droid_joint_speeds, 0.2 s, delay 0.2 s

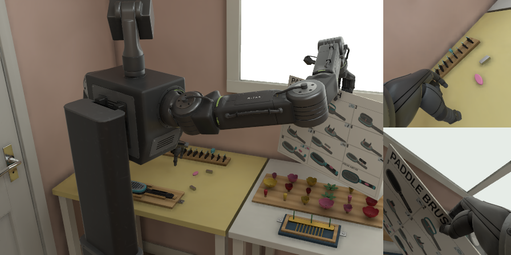R joints 121 71 -106 93 86 -68 23, 558 -402 1282, 0 0 -100, 100 0 0, 0, tips 12 30 105, 16 42 105, 4 41 103, -11 38 102, -23 41 92. L joints -4 13 -11 107 -14 -74 38, 448 244 876, -4 8 -100, -92 -40 1, 38, tips 13 -5 105, 13 -73 106, 5 -36 62, -8 -34 56, -18 -33 50. Torso joints 871. Base. Camera -708 -958 1758, 66 64 -40, 68 -73 -4

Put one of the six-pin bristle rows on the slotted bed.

[0.00, 0.00, 0.00, 0.00, 0.00, 0.00, 0.00, 1.00, 0.000, 0.000, 0.000, 0.000, 0.000, 0.000, 0.000, 0.000, 0.000, 0.000, 0.000, 0.000, 0.000, 0.000, 0.000, 0.73, -0.09, -0.06, -0.97, 0.18, 0.36, -0.15, 0.52, 0.000, 0.000, 0.000, 0.000, 0.000, 0.000, 0.000, 0.000, 0.000, 0.000, 0.006, 0.000, 0.000, 0.000, 0.000, 0.001, 0.000, 0.000, 0.00]
